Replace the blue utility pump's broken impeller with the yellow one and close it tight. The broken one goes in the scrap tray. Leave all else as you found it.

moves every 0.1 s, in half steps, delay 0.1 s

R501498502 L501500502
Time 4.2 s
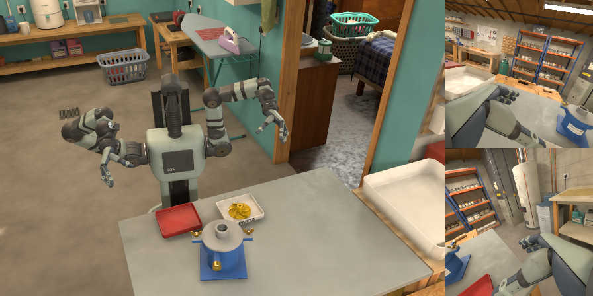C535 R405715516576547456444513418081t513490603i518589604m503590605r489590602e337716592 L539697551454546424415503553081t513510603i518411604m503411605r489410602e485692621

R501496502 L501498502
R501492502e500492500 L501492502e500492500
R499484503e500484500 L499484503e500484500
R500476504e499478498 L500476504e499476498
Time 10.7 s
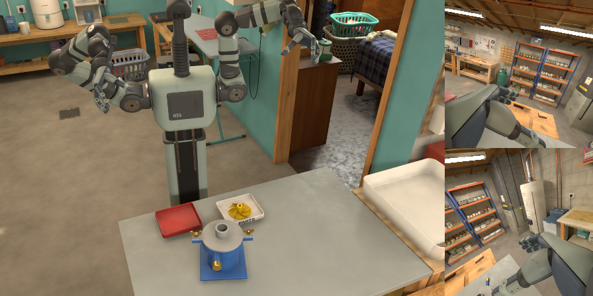C535 R420630498576547456444513418081t513490603i518589604m503590605r489590602e353632573 L555613533454546424415504553081t513510603i518411604m503411605r489410602e500608603

L503502498i501500500m501500500r500517501
Li502500500r501544490
Lm502500500r502554465
Lr502538456
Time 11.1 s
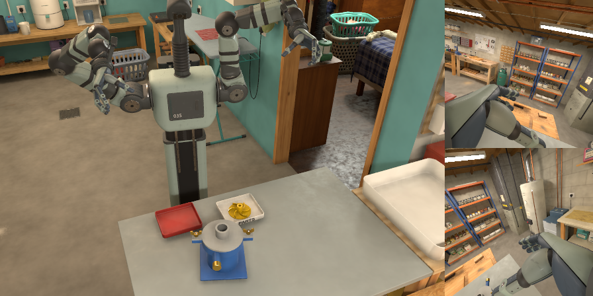C535 R421630497576547456444513418081t513490603i518589604m503590605r489590602e353632573 L555613532454546424416503553081t513510603i519411604m504411605r490440599e500608603

hold
hold
Lr500501495
Lr500500496
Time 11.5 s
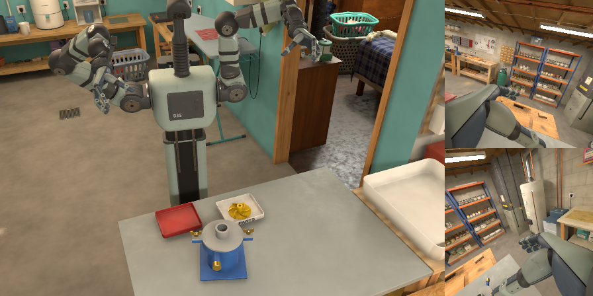C535 R420630497576547456444513418081t513490603i518589604m503590605r489590602e353632573 L555613533454546424415503553081t513511603i520411604m505411605r492467559e500608603

Rr500499500
Ri501500500m501500500r500483501
Ri502500500r501456489
Rm502500500r502447464
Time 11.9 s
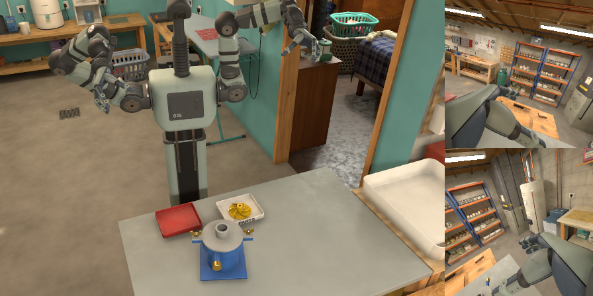C535 R420630497576547456444513418081t513490603i518589604m504590605r489580603e353632573 L555613533454546424416503553081t513511603i520411604m505411605r492467556e500608603

Rr502463455
Rr501486465
hold
Rr500500495
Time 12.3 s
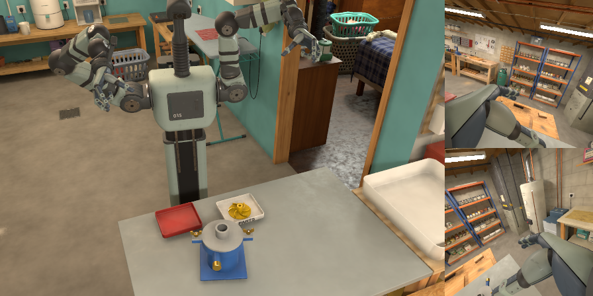C535 R420630497576547456444513418081t513490603i520589604m505590605r491534559e353632573 L555613533454546424416503553081t513511603i520411604m505411605r492467556e500608603

R501500502t500501500i500496501m500498500r500500498 L501500502t500498501i500504501m500502500
R507504496499498503500t500505501i500492501m500495500 L500504493501502497500t500495501i500508501m500505500
R515512486498496508500t500508501i500489501m500492500 L497510480500506493500t500492501i500511501m500508500e503502493
R528524469495492515500t500508501i500495500m500490500 L495520458502510487500t500493501i500505500m500510500e506502494
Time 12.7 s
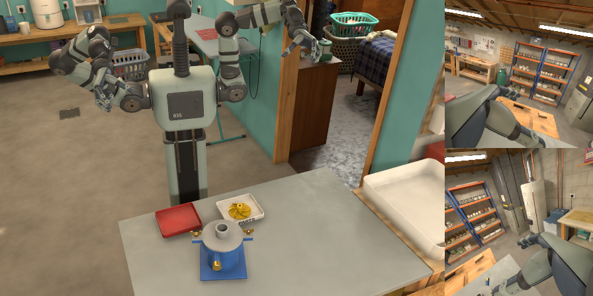C535 R421631497576548456445512417080t513492604i520583605m505586605r491534556e353632573 L555614531454547425416505554079t513507604i520417605m505414605r492467556e500608602

R540534454494486520500t500506500i500496500m500495500 L493530439501514483500t500494500i500504500m500505500e509502488
R551542442492484526500t500505500i500497500m500495500 L490538422501518478500t500495500i500503500m500505500
R557550439490482530500t500501500i500499500m500499500 L487542414502520473500t500496500m500504500
R558558441490480530500t500513501i500494501m500492500r500500498 L485548415502520473500t500495500i500502500
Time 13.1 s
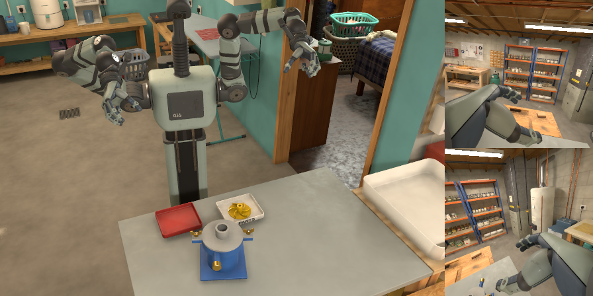C535 R430640486571559461453499412065t513500604i520577605m505579605r491534556e359630566 L552621517452555431425515564065t513500605i520423605m505422605r492467556e503609599

R556564447489482528500t500502500i500499500m500499500r500500499 L481554420501520476500t500482500i500508500m500509499r500499498
R554568455489482528500t500506500i500498500m500498500 L478560426501518476500t500498500i500501500m500501500r500499500
R554574462492482529500t500497499i500501499m500501500r500500501 L475564433501518476500t500503500i500499500m500499500
R553578465491482527500 L473568437501518476500r500500501
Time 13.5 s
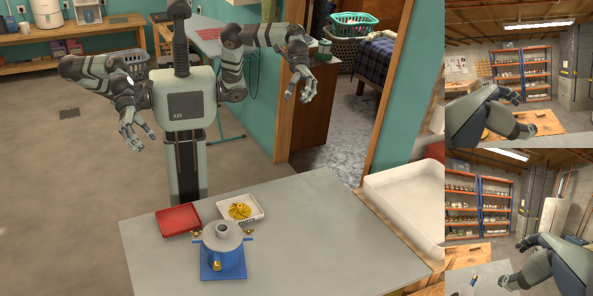C535 R442655474561571466468484407056t513506605i520574606m505576605r491534555e368630557 L548634499454565439439527575050t513490605i520427606m505427605r492466555e505613587

R552580466489482528500 L473572437501518476500
R550584471490482530500i500501500e547522455 L473576437502518477500e498540443
R549588477490482530500t500499500 L472576442501518478500
R547590481490480530500 L471580450501516478500
